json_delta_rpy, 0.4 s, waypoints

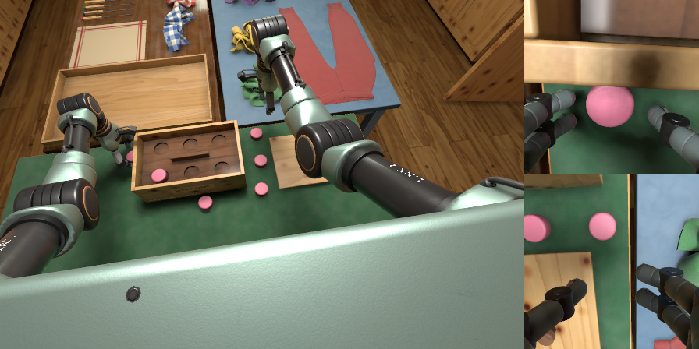R 633 -104 158, 0 0 -100, 100 1 0, 41, tips 0 -30 145, 12 29 147, -12 28 146. L 588 376 38, 0 -4 -100, -100 -1 0, 62, tips 0 40 145, 12 -39 147, -12 -39 147. Base. Camera 115 -8 769, 41 -6 -91, -15 -99 0

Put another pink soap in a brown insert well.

{"right": {"position": {"x": -0.2, "y": 0.1, "z": 0.0}, "rotation": {"roll": 0.0, "pitch": 0.1, "yaw": 0.0}, "thumb": {"thumb_x": 0.0, "thumb_y": -0.1, "thumb_z": -0.1}, "index": {"index_x": 0.0, "index_y": -0.1, "index_z": -0.1}, "middle": {"middle_x": 0.0, "middle_y": 0.1, "middle_z": 0.0}}, "left": {"position": {"x": 0.5, "y": -0.2, "z": -13.9}, "rotation": {"roll": 0.1, "pitch": -0.2, "yaw": 0.0}, "thumb": {"thumb_x": 0.0, "thumb_y": 0.2, "thumb_z": 0.0}, "index": {"index_x": 0.0, "index_y": -0.3, "index_z": 0.0}, "middle": {"middle_x": 0.0, "middle_y": -0.3, "middle_z": 0.0}}, "base": {"forward": -0.1, "left": 0.0, "turn_left": 0.0}}
